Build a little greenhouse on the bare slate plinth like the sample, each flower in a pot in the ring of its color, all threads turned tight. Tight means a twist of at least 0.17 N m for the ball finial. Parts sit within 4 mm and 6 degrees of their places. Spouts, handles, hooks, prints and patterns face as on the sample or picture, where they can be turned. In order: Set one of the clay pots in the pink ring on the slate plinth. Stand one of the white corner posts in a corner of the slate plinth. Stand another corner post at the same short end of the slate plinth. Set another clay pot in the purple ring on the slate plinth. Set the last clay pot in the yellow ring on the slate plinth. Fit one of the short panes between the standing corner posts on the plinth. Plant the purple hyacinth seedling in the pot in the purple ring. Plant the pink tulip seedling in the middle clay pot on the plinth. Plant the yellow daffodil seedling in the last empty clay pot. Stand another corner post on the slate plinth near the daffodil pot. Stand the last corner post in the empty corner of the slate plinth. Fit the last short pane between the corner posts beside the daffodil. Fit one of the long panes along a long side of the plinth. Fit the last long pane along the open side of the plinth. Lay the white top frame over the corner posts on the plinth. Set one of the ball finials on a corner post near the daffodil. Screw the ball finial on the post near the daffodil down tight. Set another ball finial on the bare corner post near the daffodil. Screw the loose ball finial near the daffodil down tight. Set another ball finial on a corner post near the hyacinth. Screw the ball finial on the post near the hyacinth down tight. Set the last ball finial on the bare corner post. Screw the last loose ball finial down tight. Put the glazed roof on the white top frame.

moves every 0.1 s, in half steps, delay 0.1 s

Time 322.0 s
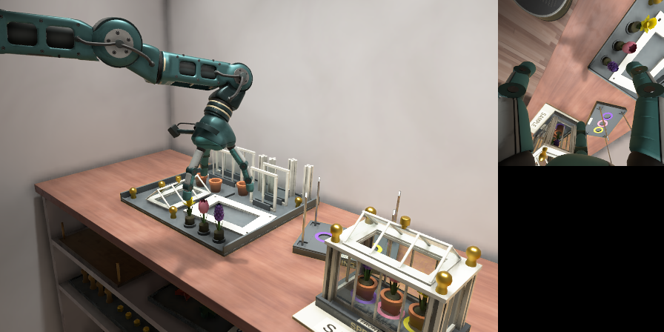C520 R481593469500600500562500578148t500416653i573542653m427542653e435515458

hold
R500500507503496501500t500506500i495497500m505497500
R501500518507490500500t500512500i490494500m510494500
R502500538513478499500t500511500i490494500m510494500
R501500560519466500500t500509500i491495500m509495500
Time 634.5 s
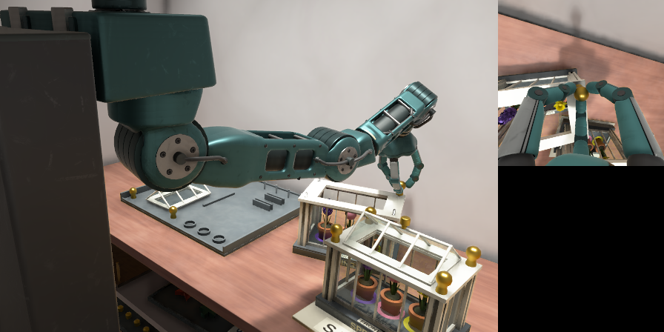C520 R598599489527596507547493412020t500482652i516509652m484509652e538563434

R500500504500600500500i491495496
R500500504500608500500t500507497i490494495m509495496
R500500504499610498500i489494494m510494495
R502500503499594498500
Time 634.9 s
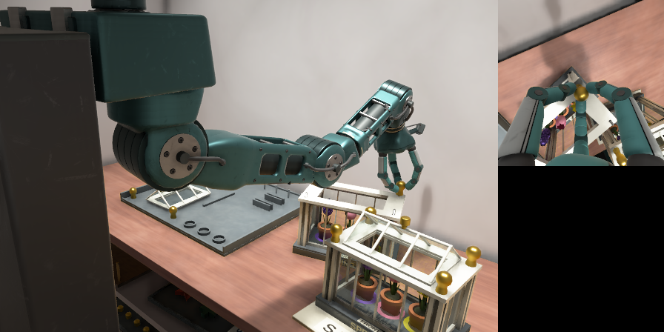C520 R598599489525596488482492402019t500482652i516509652m484509652e533567439

R502500503499572498500
R501500502501540497500
hold
R498498501500502500500
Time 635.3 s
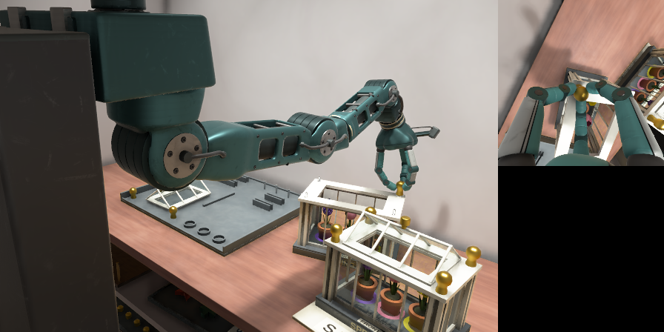C520 R598599489516596476435492425019t500483652i516509652m484509652e531557445

hold
hold
hold
hold
R500500500500494500500t500504499i494497498m505497498
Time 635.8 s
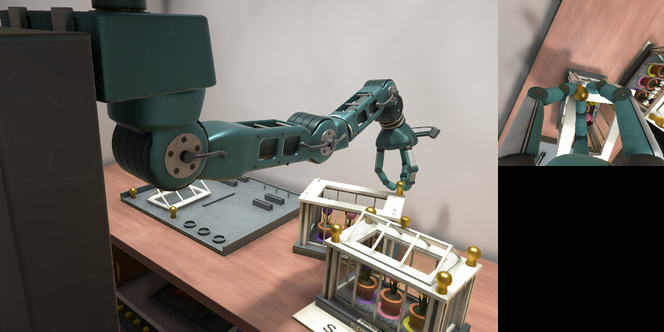C520 R598599489516596476434492425019t500482652i516509652m484509652e531557445

R498500501500488500500t500499500i499500500m501500500
R497500499500474500500i501500500m499500500
R499500498500462500500t500498500i501501500m499501500
R499500498500448500500i501501499m498501499
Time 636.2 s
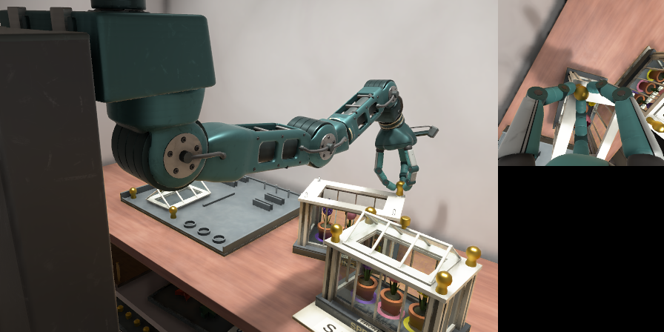C520 R598599489518596478442493419022t500481652i517510653m484509652e531560444

R498500497500434500500
R499502494500414500500m499501500
R499502494500396500500
R501500495501388502500
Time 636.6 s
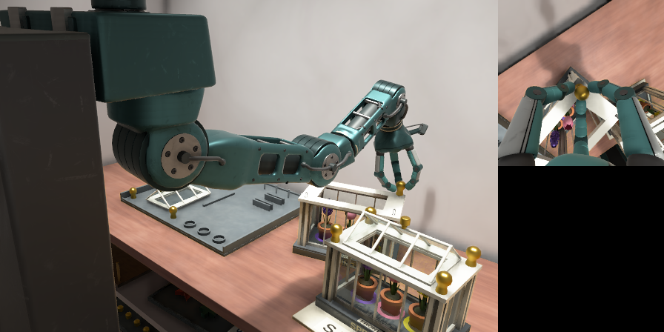C520 R597599489527596489485492401025t500480652i519511652m482510651e533568439

R502500496499390503500
R502498496501408502500
R501498497501430502500t500499500i501500500
R499500498500456500500t500498500m499500500
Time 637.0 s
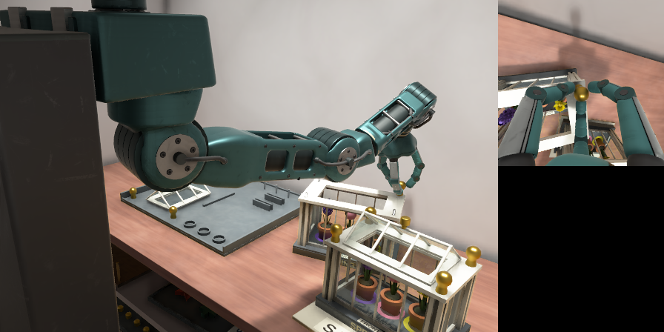C520 R598599489527596510557493418025t500480652i519511652m482511652e539560433

R499498498500480500500
R500500500
hold
hold
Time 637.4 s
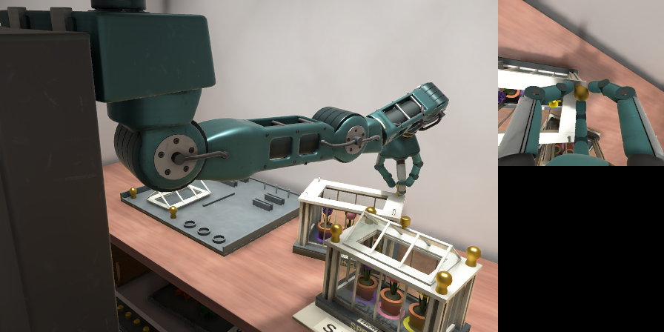C520 R597599489524596515572493431027t500478652i519511652m481511652e541551432

hold
R500500500500502500500t500504500i496498500m503498500
R500500500500506500500
R500500500500510500500t500504500i496498500
R498500501500516500500t500504500i496498500m503498500
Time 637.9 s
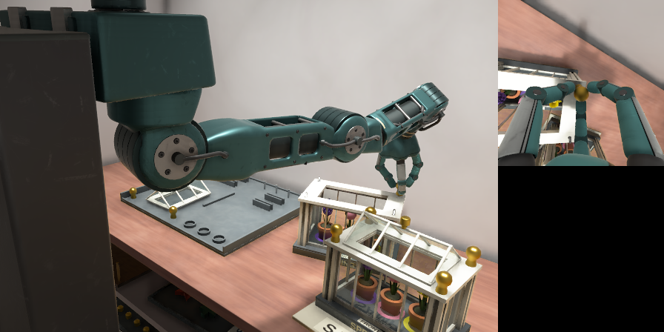C520 R598599489524596515571493430023t500481652i517510652m483510652e541552432

R498500501500528500500t500501500i497499499m502499500
R498502501500542500500t500504498i493496496m506497497
R499502503500554500500t500507496i489494494m510494495
R499502503500566500500t500508496i489493494m510494495
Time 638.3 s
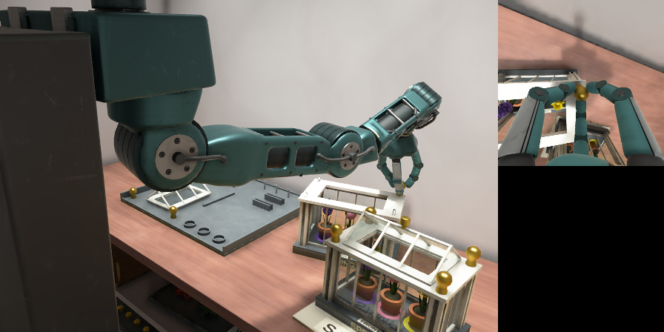C520 R597599489527596510556493417020t500482652i516509653m484509652e539561433

R499500503500584500500
R499500503500600500500
R500500504500610500500t500507497
R500500504499610498500
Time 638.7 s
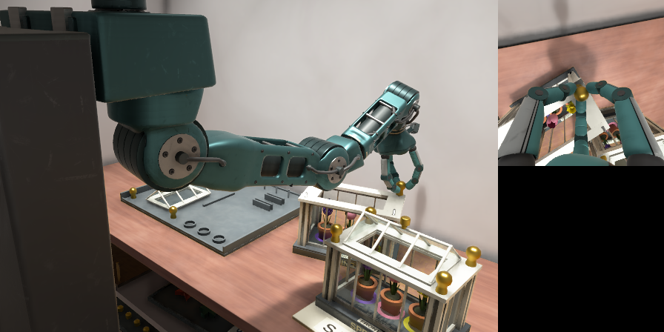C520 R598599489527596493501493400019t500483652i516509652m485509652e534568437

R502500503499594498500
R502500503499572498500
R501500502499540498500
hold
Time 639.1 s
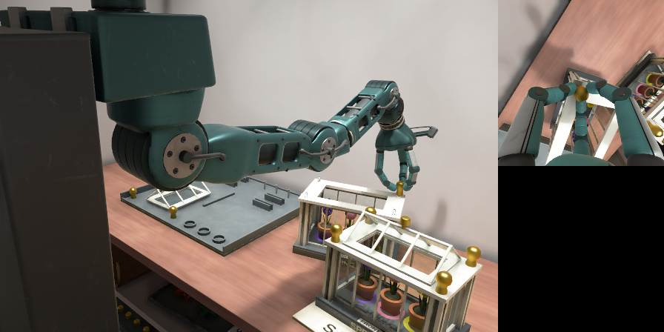C520 R598599489517596477439492421019t500483652i516509652m484509652e531559444

Rt500505497i491495495m507496496
Rt500504498i493496496m506497497
Rt500503499i495497498m504498498
R498498501500494500500t500501500i498499500m502499500
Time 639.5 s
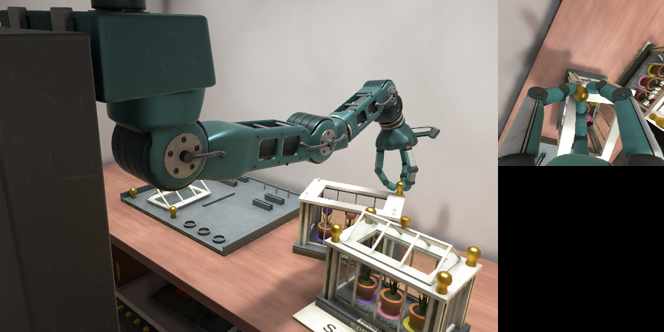C520 R598599489516596476434493425019t500482651i516509652m484509652e530557445

R498500501500488500500t500499500i500500501m500500501
R499500498500474500500i501500500m499500500
R499500498500462500500t500498499i501501499m498501499
R499502498500448500500t500498500i501501499m498501499
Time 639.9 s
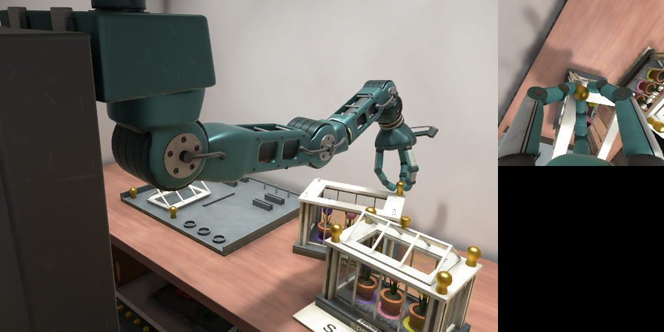C520 R598599489519596478441493419022t500481652i517510653m483510653e531561444

R498500497501434502500
R499500494501414502500
R499500494500396500500
R500500496500388500500
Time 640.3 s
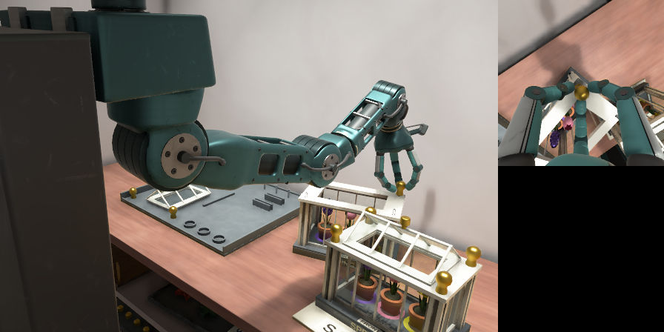C520 R597599489527596489485493401026t500479652i519511652m482511652e533568439

R501500495501388502500t500499500i501500500
R502498496501408502500
R503498498501428502500m499500501
R500500500500456500500
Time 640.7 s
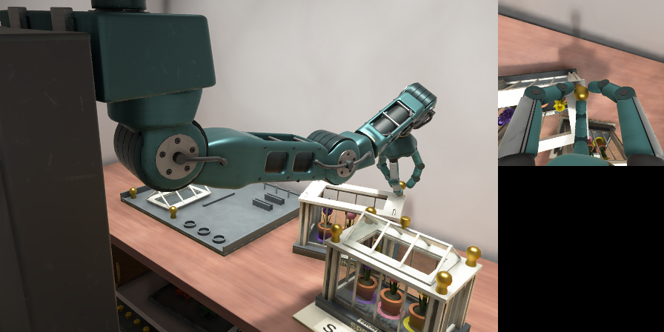C520 R598599489527596510557493418026t500479652i519511652m482511652e539561433

R497498499500480500500t500499501
hold
hold
R500502500500504500500t500501500i499500500m501499500
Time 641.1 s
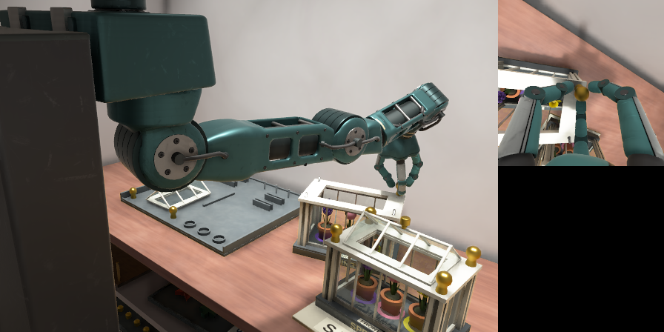C520 R597599489524596516573493432028t500478653i519511652m481511653e541552432

R500502500500508500500t500506500i496498500m504497500
R500500500500510500500
R500498500500516500500t500506500i496498500m505497500
R498500501500528500500t500502499i498499499m502499499
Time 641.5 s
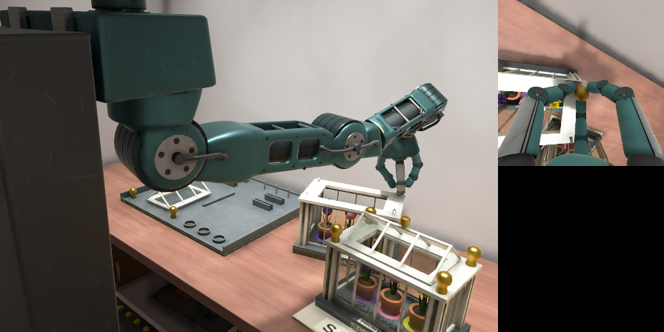C520 R597599489525596515569493428022t500481653i517510653m483510653e541555432

R499500503500542500500t500505497i494497497m506497497
R499500503500554500500t500508496i490494495m510494495
R499500503500566500500t500509496i488493494m512493494
R500500504499584498500m511494494
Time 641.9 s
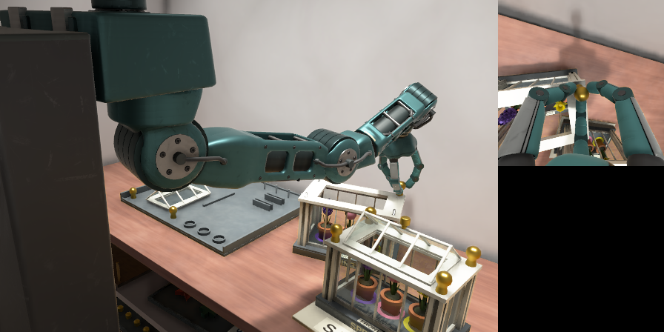C520 R597599489528596507547493412020t500483652i517510652m484509653e538564433

R500500504499600498500
R502500503500608500500
R503500505500608500500
R502498503499594498500
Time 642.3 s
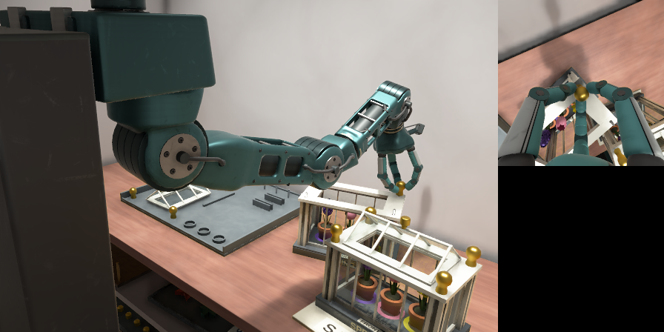C520 R598599489526596488481492402019t500483652i516509652m485509652e533567439

R504498502501572497500
R503498501501540497500
R500498500
R500498500500502500500
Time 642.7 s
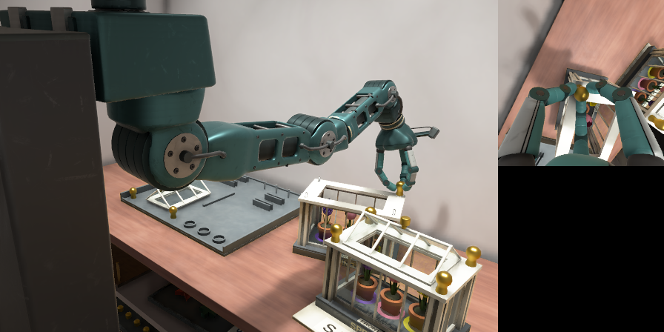C520 R598599489517596476435493425019t500483652i516509652m484509652e530558445

hold
hold
R500498500500494500500t500506497i492495496m508495496
R500498500500486500500t500502499i497498499m503498499
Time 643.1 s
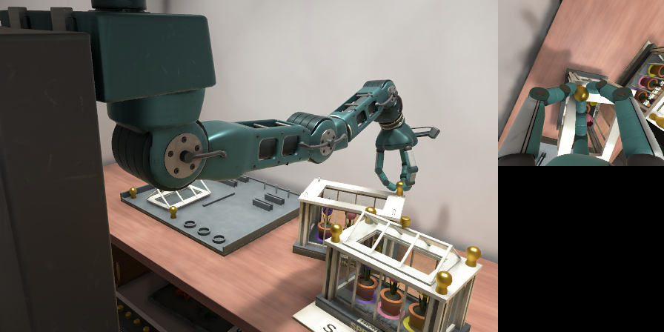C520 R598599489516596476434493425019t500483652i516509652m484509652e530557445

R499498498500474500500t500499500i501500500m499500500
R499500498500462500500t500499500i501501500m499501500
R498500497500448500500t500498500i502501500m499501500
R498500497500434500500t500498500i502501500m498501500
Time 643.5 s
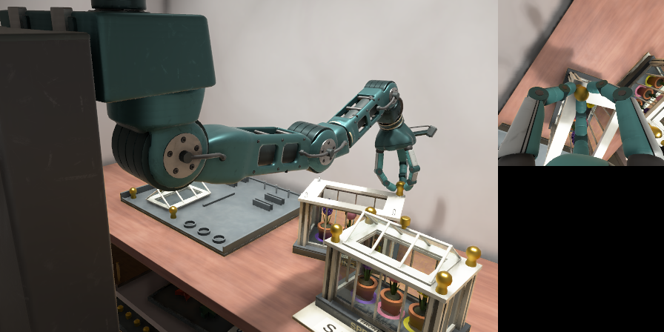C520 R598599489521596479448493415022t500482653i517510653m483510653e531563443

R497502495498414501500t500497500i502501500m498501500
R499502494499396503500
R501500495501388502500t500498500
R501498495501390502500
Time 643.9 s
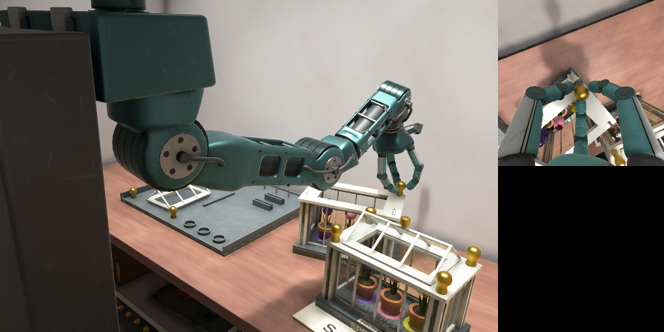C520 R597599489529596494505492400027t500479653i519511653m481511653e534568437

R500500496501410502500
R501500497499430503500
R500500500499454503500
R500496500500478500500
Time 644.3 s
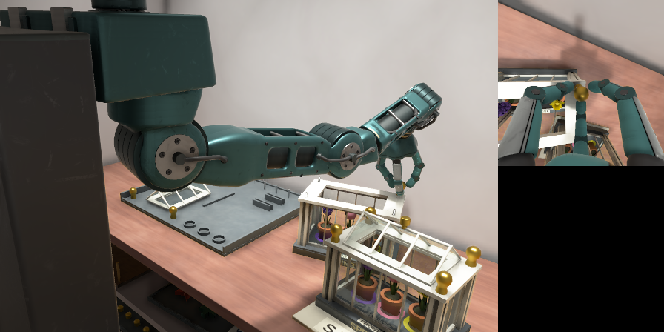C520 R598599489526596513565493425028t500478653i520511653m481511653e540557433

hold
hold
R500502500
hold
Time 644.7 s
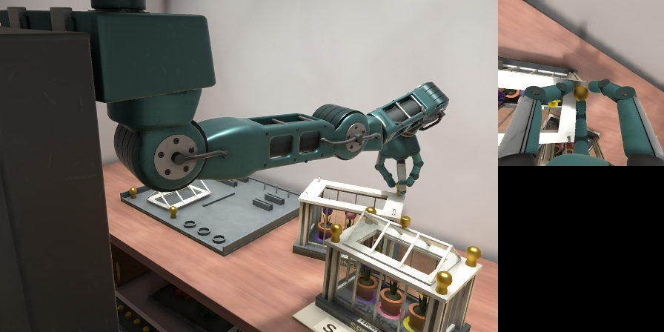C520 R598599489524596515572493431028t500478653i520511653m481511653e541551432

hold
R500498500500504500500t500505500i495497500m505497500
R500500500500506500500
R500500500500510500500t500505500i495497500m505497500
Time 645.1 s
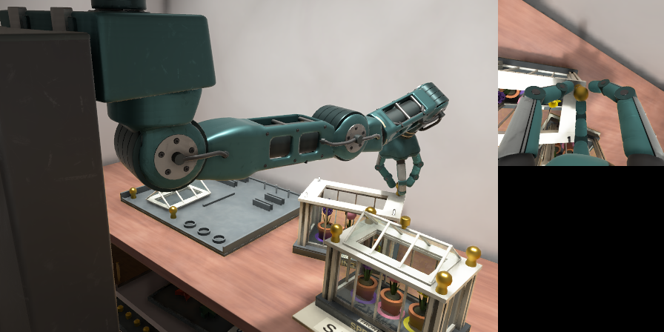C520 R598599489524596515572493431027t500479653i519511653m481511653e541551432

R500500500500516500500t500501499i499499499m502499499
R498502501500528500500t500505498i495497497m506497497
R498502501500540500500t500508496i491495495m510494494
R499500503500554500500t500510496i488493494m512493494
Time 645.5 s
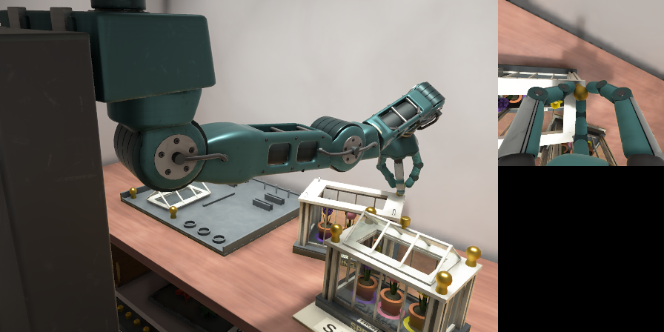C520 R598599489526596512562493422021t500481653i516509653m484509653e540558433

R499500503500566500500
R499500503500584500500
R499500503500600500500
R500500504500610500500
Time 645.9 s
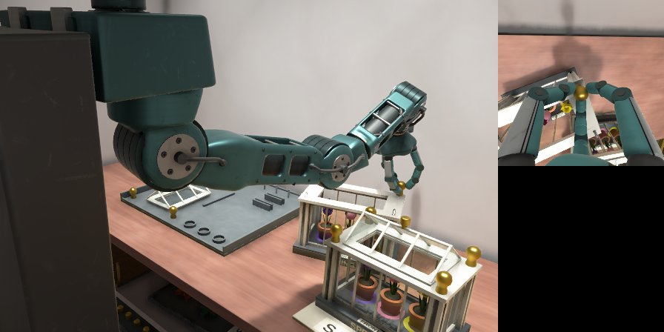C520 R598599489528596498520493402019t500482652i515509652m485509652e536567436

R502500503499610498500
R502500503499594498500
R501500502499572498500
R500500500502540499500
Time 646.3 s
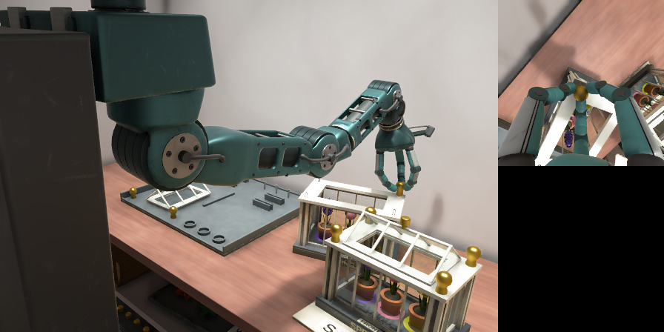C520 R598599489519596479448492415019t500482652i516509652m485509653e531562443

hold
R500498500500502500500
hold
hold
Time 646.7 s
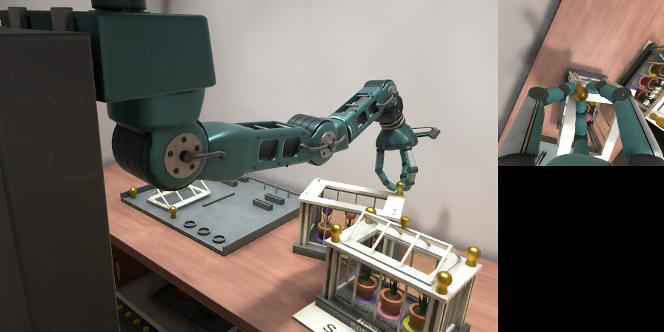C520 R598599489516596476434493426019t500482652i515509652m485509653e531558445

R499500498499494498500t500507497i492495496m508495496
R499500498500486500500t500502499i497498499m503498499
R499500498500474500500t500499500i501500500m499500500
R499500498500462500500t500499500i501501500m499501500
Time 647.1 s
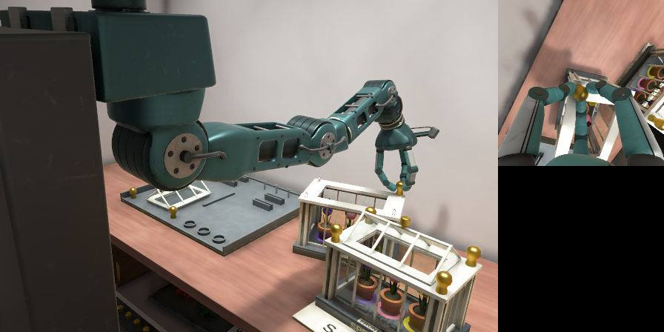C520 R598599489517596477437492423020t500482653i516509652m484509653e531559444

R499500498500448500500t500498500i502501500m498501500
R498500497500434500500t500498500i502501500m498501500
R498500497500414500500t500498500m498501500
R500502496498396501500m498501500
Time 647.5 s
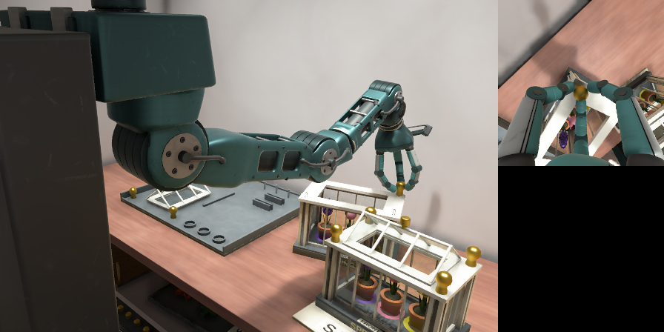C520 R598599489524596484468492405025t500479653i518510653m482510653e532567441

R501500495499386503500
R501500495501388502500
R502498496501408502500i501500500
R501500497501430502500
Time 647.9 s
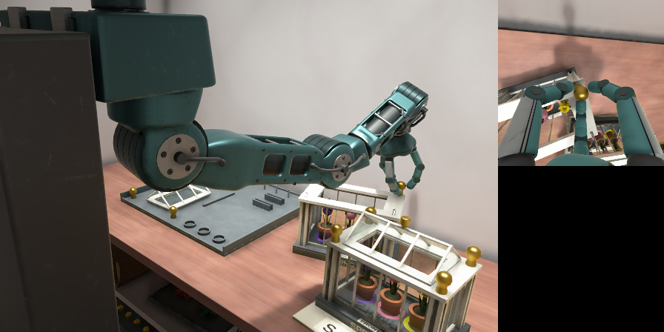C520 R598599489529596505544492410027t500478653i519511653m481511653e538565434

R499498498501454502500
hold
hold
hold
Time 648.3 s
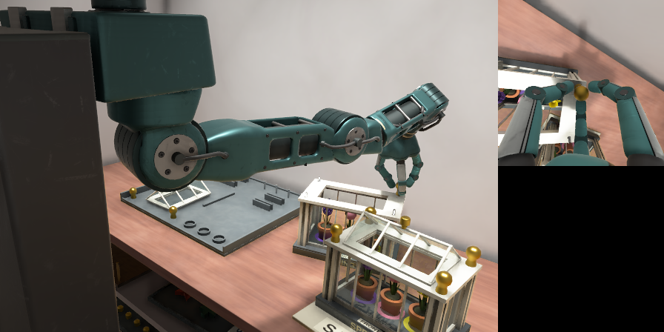C520 R597599489524596516572493431028t500478653i519511653m481511653e541552432

Rt500501500i499499500m501499500
R500500500500502500500t500506500i495497500m505497500
R500500500500506500500
R500500500500510500500t500506500i495497500m505497500
R498500501500516500500t500502499i498499499m502499499
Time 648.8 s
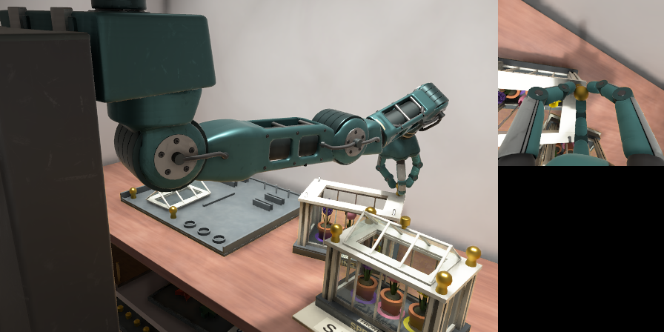C520 R598599489524596515571493430021t500481653i517510653m484509653e541553432

R498502501500528500500t500505498i494496497m506497497
R499502503500542500500t500508496i489494494m510494494
R499500503500554500500t500510495i486492493m512493493
R499500503499566498500
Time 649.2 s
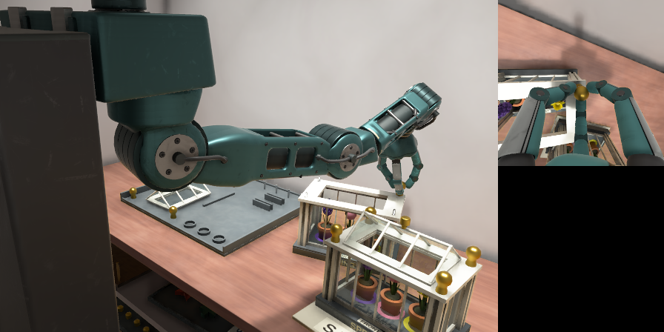C520 R597599489527596510556493417019t500482653i516509653m485509653e539561433

R499500503499584498500m511494494
R500500504500600500500i488493494
R500500504500608500500
R500500504499610498500
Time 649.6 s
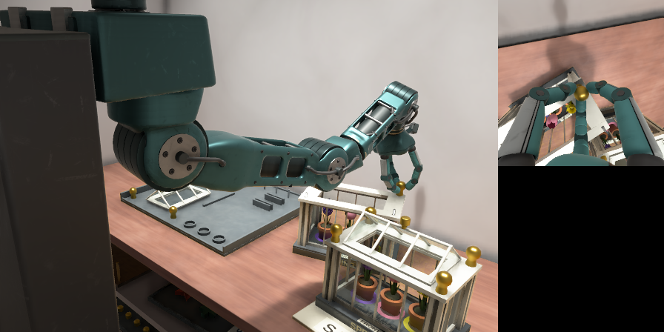C520 R597599489528596493501492400018t500483652i516509653m485509652e534568437

R502500503499594498500
R501500502501572497500
R501498502502540499500
hold
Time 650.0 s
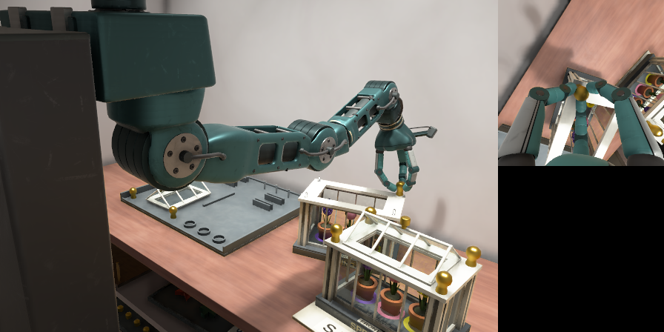C520 R598599489518596477439492421018t500483652i516509653m485509652e531560444

R500498500500502500500
hold
Rt500508497i489494495m510495496
Rt500506497i491495495m508496496
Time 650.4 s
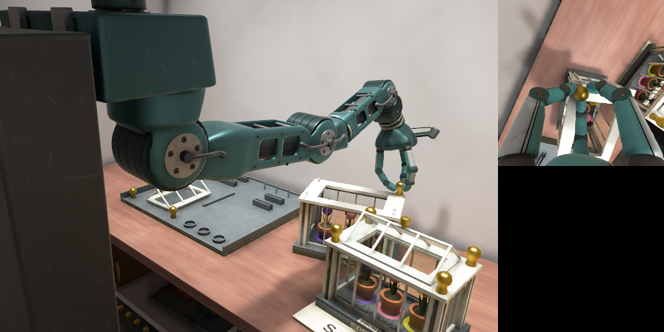C520 R598599489516596476434492425018t500483652i516509653m485509652e530557445

hold
R500500500500496500500t500503499i495497498m504498498
R498500501500492500500t500501500i500500501m501500500
R497500499500482500500t500499500i501500500m499500500
R499500498500468500500t500499500i501501500m499501500
